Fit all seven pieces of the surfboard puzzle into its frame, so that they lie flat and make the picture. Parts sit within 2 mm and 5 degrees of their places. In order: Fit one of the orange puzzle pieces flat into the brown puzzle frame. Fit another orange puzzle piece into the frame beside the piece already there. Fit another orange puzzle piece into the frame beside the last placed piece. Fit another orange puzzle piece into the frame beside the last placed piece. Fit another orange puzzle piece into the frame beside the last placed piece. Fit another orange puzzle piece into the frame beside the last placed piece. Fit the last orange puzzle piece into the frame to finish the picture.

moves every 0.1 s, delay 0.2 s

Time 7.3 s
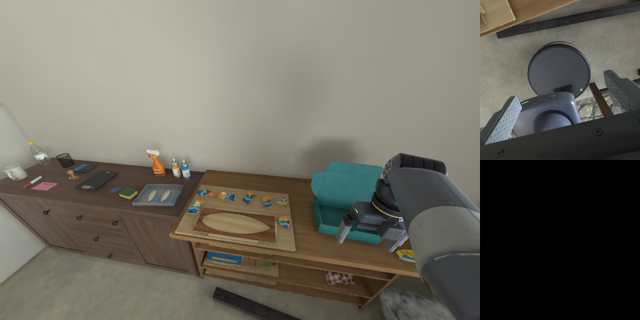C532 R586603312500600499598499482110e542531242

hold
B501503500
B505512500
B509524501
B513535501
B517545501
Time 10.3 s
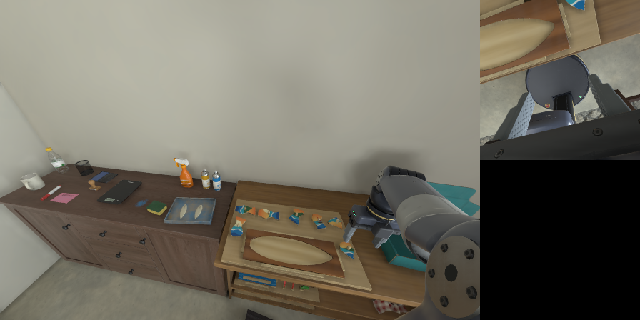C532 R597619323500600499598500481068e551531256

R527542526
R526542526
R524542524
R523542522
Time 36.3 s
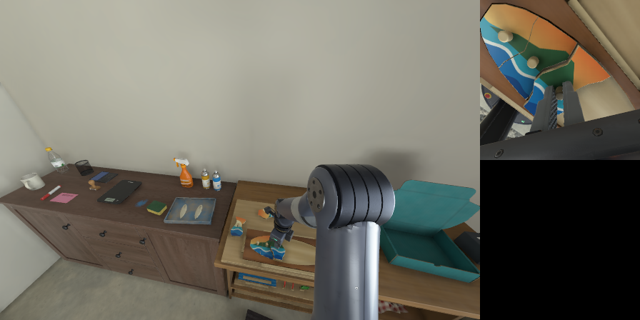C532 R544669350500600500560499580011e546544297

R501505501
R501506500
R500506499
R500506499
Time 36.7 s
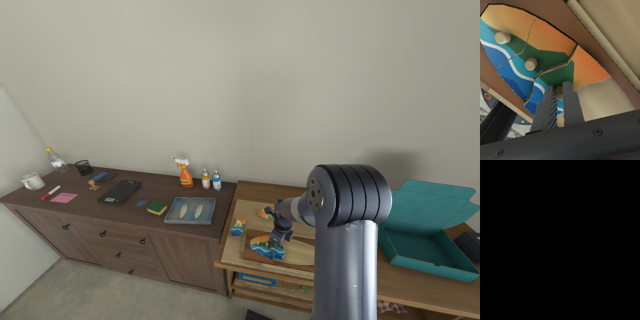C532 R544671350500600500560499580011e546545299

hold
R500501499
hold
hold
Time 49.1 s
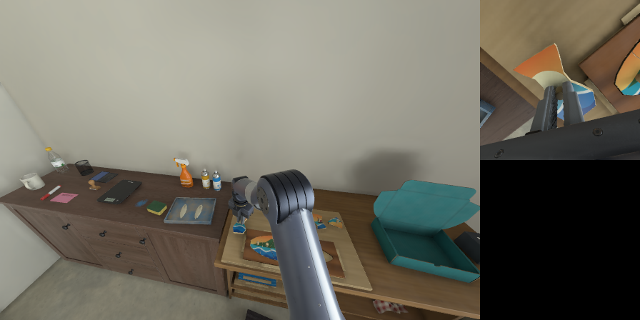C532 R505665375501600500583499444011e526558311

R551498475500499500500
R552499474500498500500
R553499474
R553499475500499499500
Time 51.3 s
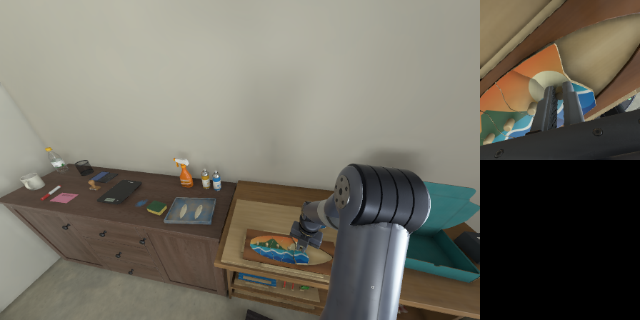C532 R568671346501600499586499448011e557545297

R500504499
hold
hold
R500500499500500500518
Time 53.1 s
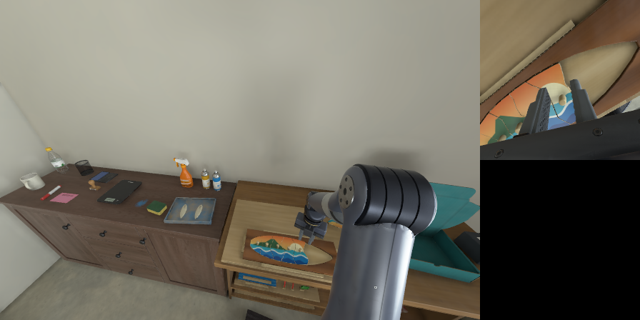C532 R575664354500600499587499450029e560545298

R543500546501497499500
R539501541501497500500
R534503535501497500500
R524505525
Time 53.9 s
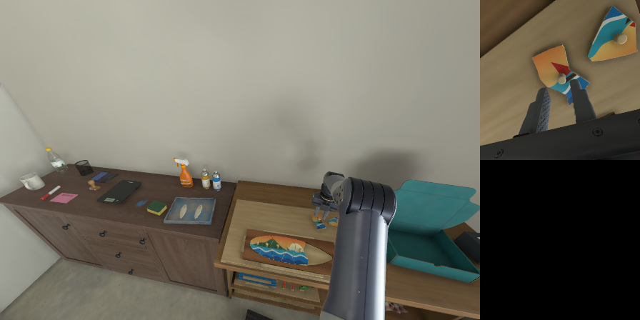C532 R604667386500600499590499457029e575569318

R500499499
hold
R500503498
R501509497
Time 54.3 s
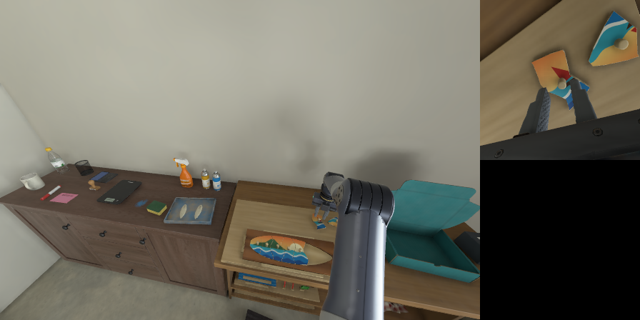C532 R604667386500600499590499457029e575569318

R501513497
R500513498
R500509499
R500505499
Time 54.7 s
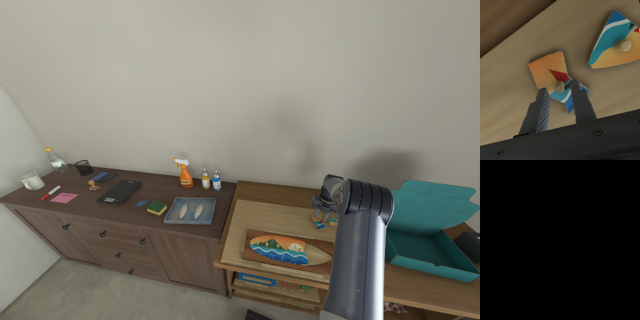C532 R605671386500600499590499457029e576570318

hold
hold
R500500499500500500471
hold
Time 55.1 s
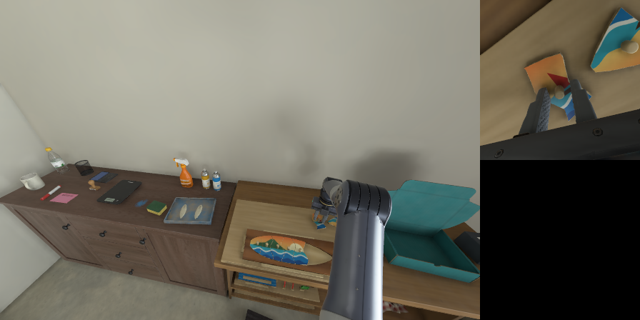C532 R605674386500600499590499457029e576572319

hold
hold
hold
hold
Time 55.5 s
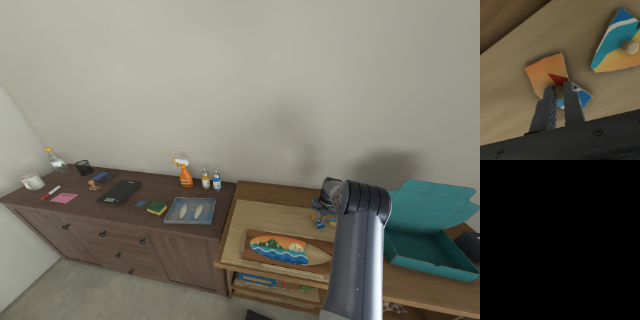C532 R605674386500600499590499457011e576572319

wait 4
R499499499
hold
hold
hold
R500487499
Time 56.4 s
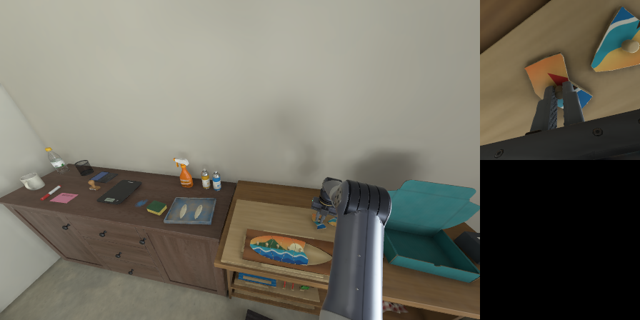C532 R605674386500600499590499457011e576572319

R499476498
R496475493
R491482486500501500500
R484488474500502500500
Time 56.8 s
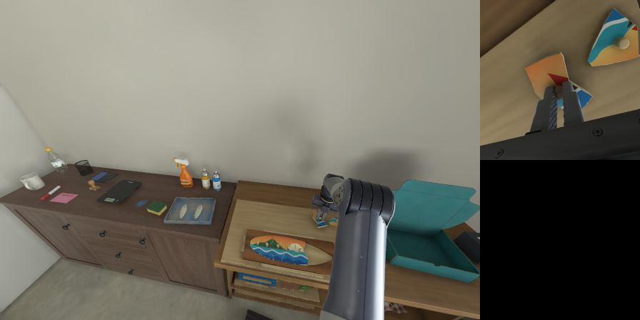C532 R604667384501600500590499457011e575567316

R477493462500503500500
R473497455500503500500
R472499452499504500500
R471499450499504500500
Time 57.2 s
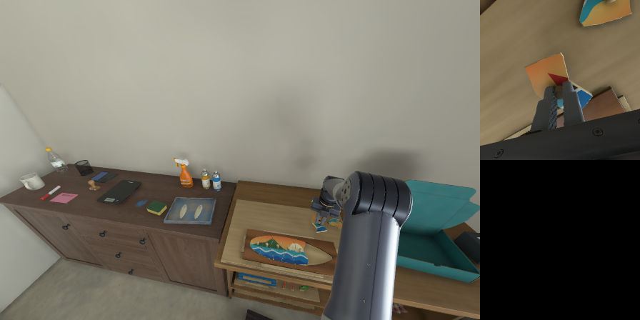C532 R595664370501600500589499454011e570555307

R471500452500503501500
R475503457500503501500
R480507466
R487512478499502500500
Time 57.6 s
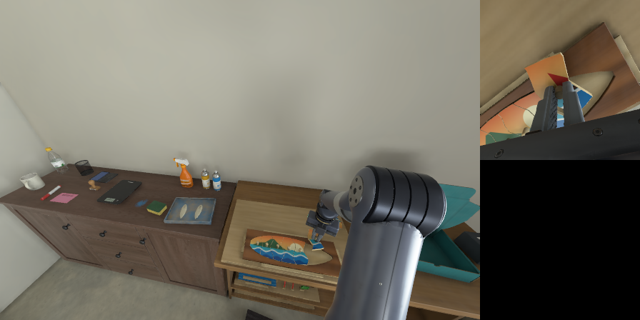C532 R583664350500600500586500450011e563545295

R494514489
R498509495
hold
hold
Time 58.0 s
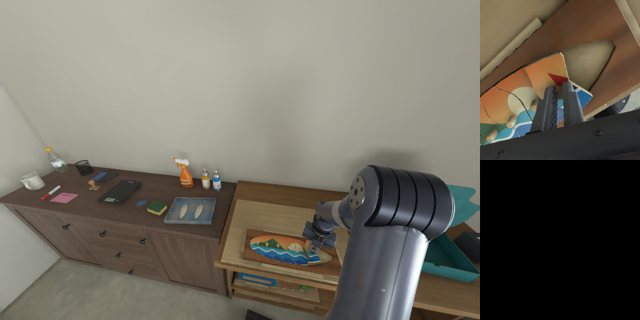C532 R580669344500600499585499448011e562544294

R500500500
hold
R501501500
R501502500
R500504499
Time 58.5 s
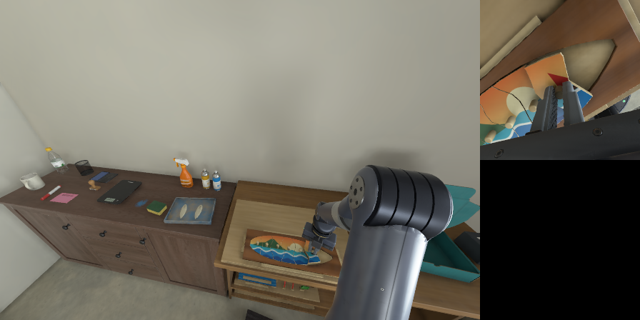C532 R579669344500600499585499448011e562544295

R500506499
R500507499
R500506500
R499504500
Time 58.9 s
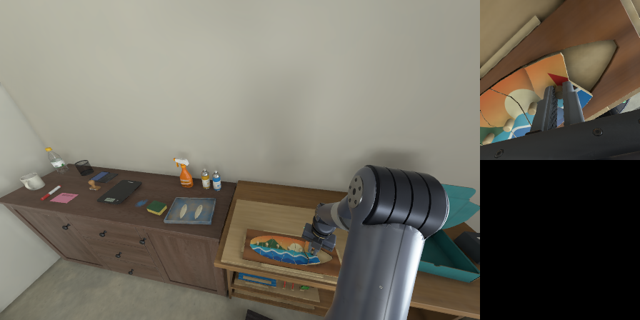C532 R580672344500600499586499448011e563546297

hold
R500500499
hold
R500500499500500500518
hold
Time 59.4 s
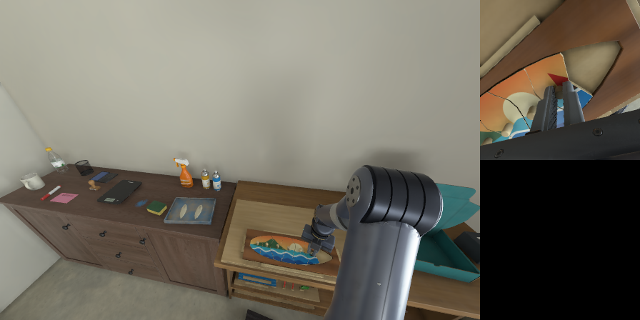C532 R579673344500600499586499448011e563546297

hold
hold
R500498499
R500489499
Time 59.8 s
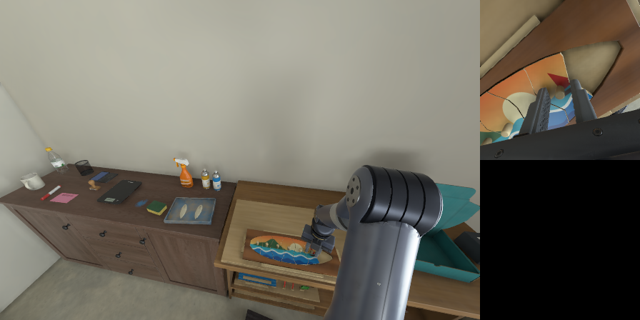C532 R579673344500600499586499448029e563546298

R501480500
R506479504501505500500
R513484510500511500500
R524490520500522500500
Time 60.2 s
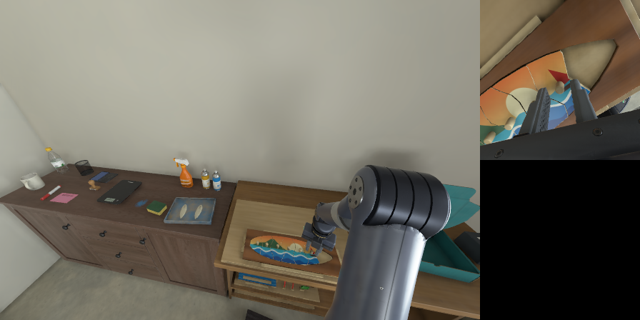C532 R579669344501600499586499448029e562544295

R534495529500531500500
R541498533500537501500
R544499535500539500500
R545500536500540500500
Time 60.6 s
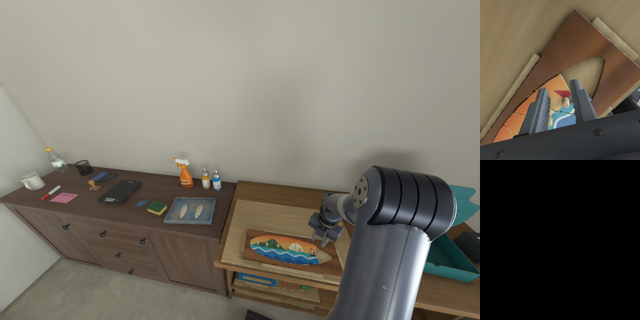C532 R591664354500600499560499420029e569549299

R544500536500540500500
R545500536500540500500
R543501535500539500500
R538502531501535499500
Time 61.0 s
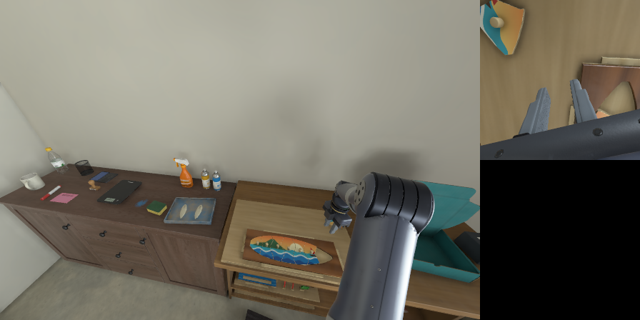C532 R608664368499600499511499401029e577558307

R530504525501528499500
R519505515501517500500
R509507507500508500500
R503504503500503499500
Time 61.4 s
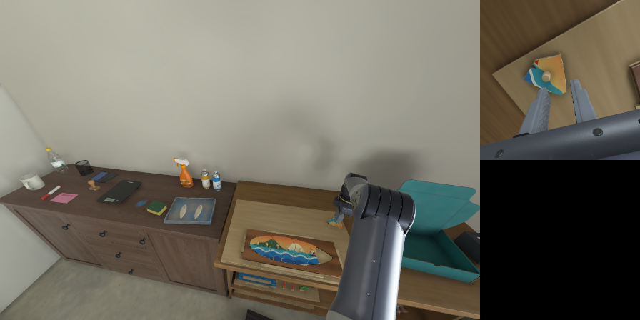C532 R625665383499600499457499410029e587575316

hold
R500499499
hold
R500501499
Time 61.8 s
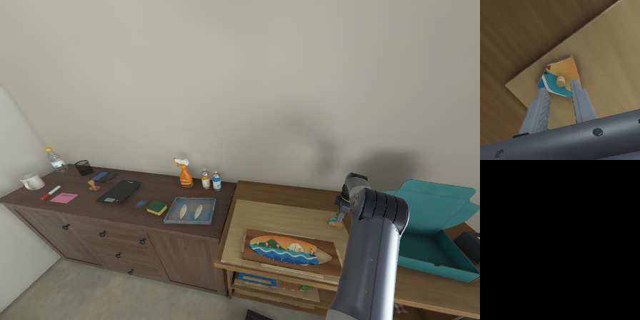C532 R627667384500600499453499412029e587577317

R500507498501500500500
R500513497
R500513497501500499500
R500511498
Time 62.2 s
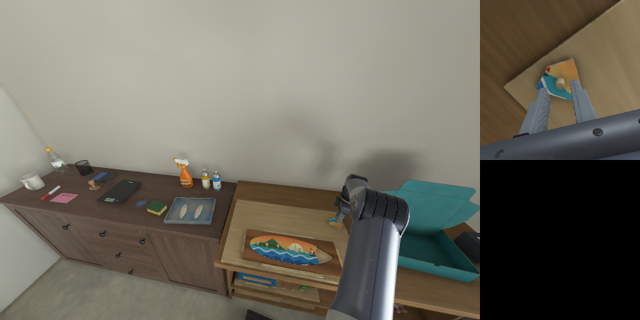C532 R627669384500600500453500412029e587577317

R499507499
R500503499
R500500499
hold
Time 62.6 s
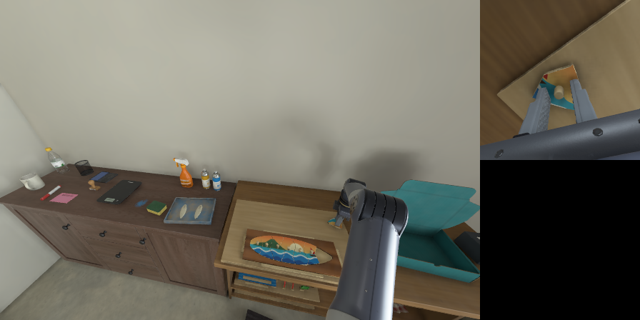C532 R627674383500600500453500411029e588578318

R500499500500500500471
hold
hold
hold
hold
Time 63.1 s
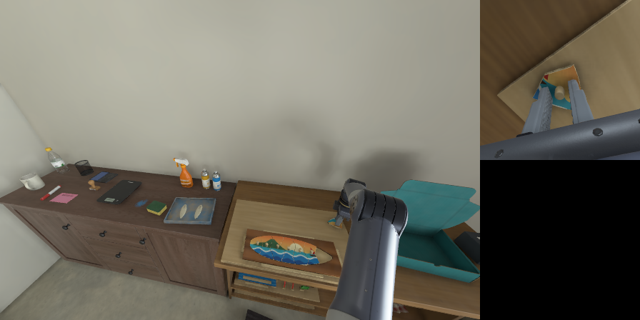C532 R627674383500600500453500412019e588579318

hold
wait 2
R499488499
R499477498
R497475496501494500500
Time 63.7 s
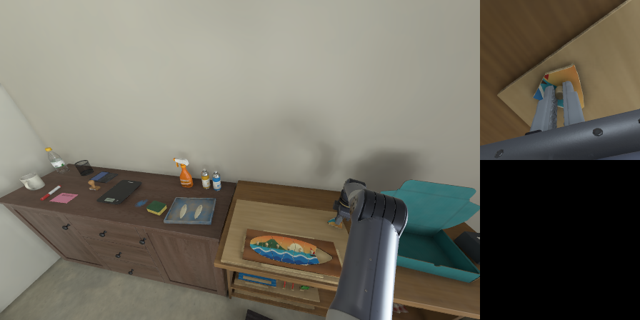C532 R627674383500600500453500412011e588578317

R494482492500486501500
R488488487500473500500
R483494481500462500500
R479496477500455500500
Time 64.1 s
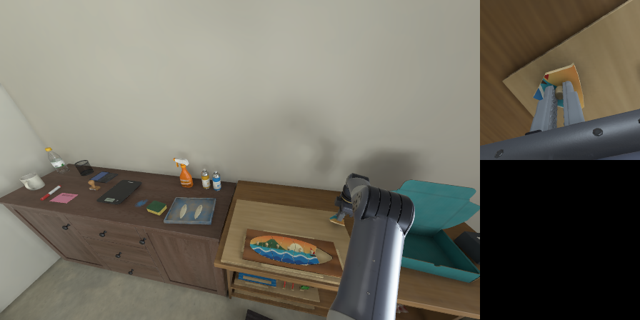C532 R626665382500600501463501407011e586573315

R478498476500452500500
R478499476500451500500
R478499476500450500500
R478499476500449500500
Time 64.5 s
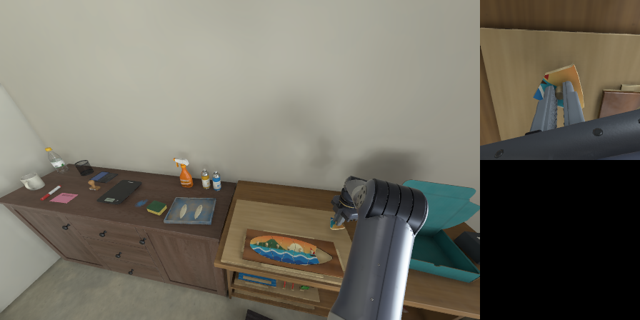C532 R617664372499600500534501406011e580561308

R479499476500450500500
R478499475500450500500
R478499475500450500500
R478499475500449500500
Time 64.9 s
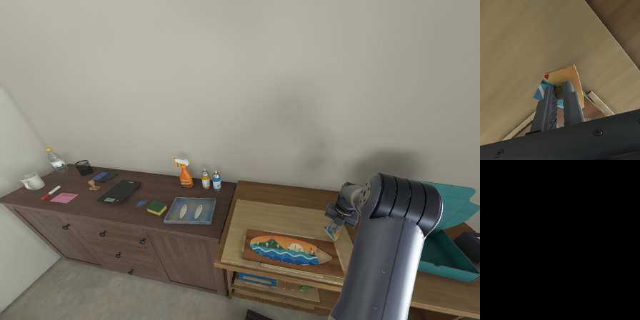C532 R608664363499600500585501447011e576555303

R478499476500449500500
R478500476501450500500
R479501476500452500500
R482503479500457500500
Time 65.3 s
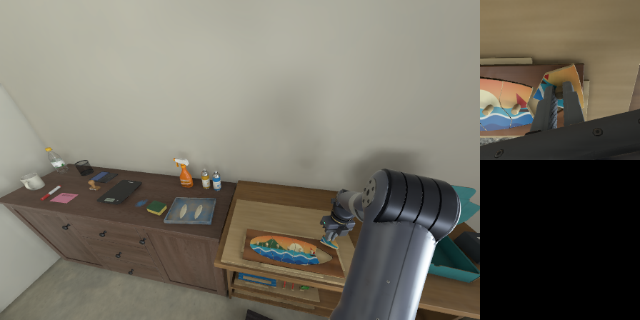C532 R599663352499600499598501520011e571548297

R486507484500466500500
R491512489500478500500
R495514494500488500500
R498509497
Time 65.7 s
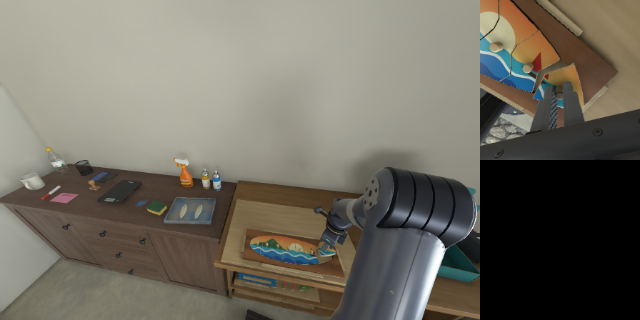C532 R591665344500600499567501574011e567544293

hold
hold
hold
R501501500500499500500
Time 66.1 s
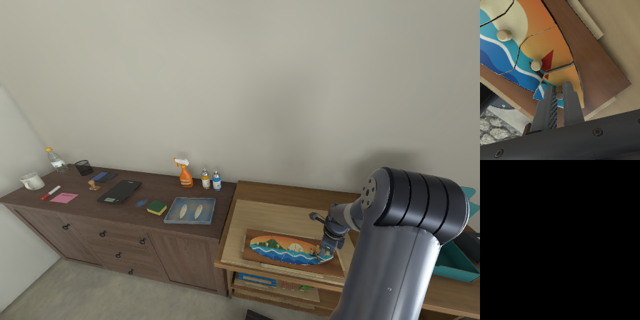C532 R590669342500600499558501581011e568545294

R501502500
R501504499
R500505499
R500507499
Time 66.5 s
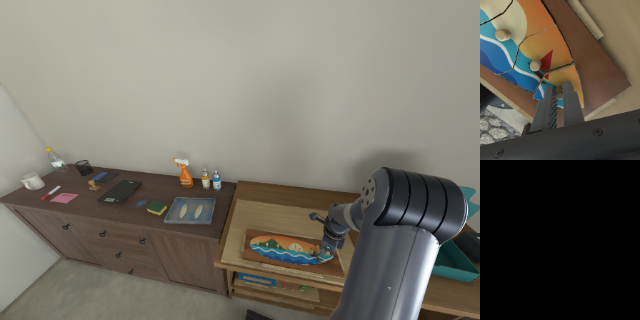C532 R590670342500600499558501582011e568546295

R500507499
hold
hold
R500500500
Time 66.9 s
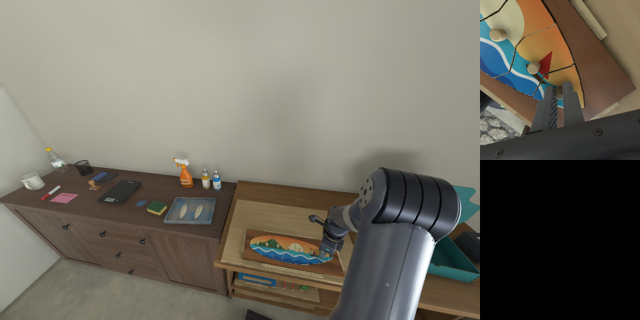C532 R590673342500600499558501582011e569547296

hold
R500500500500500500518
hold
hold
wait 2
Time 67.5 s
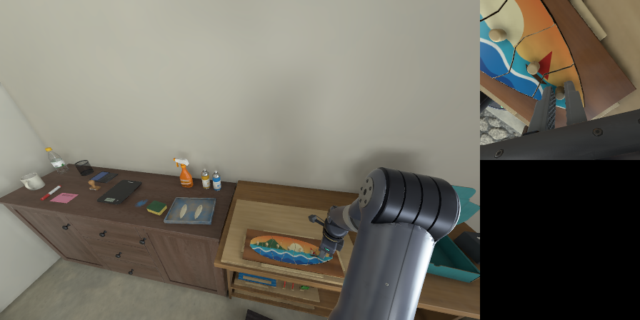C532 R590673342500600499558501582019e569547297

hold
R500498499
R500489499
R500478499500500500521
R499465498
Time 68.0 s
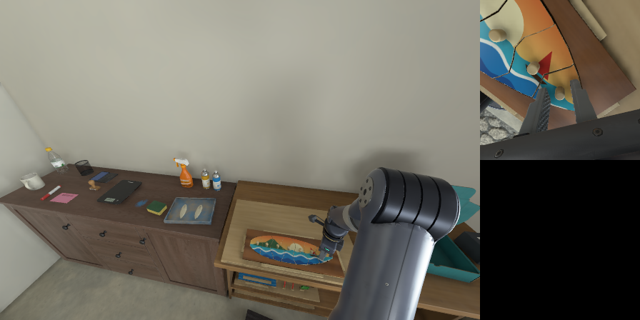C532 R590673342500600499558501582029e569547296

R499458495500500500540
R498455490500500500540
R498456487500500500538
R497462485
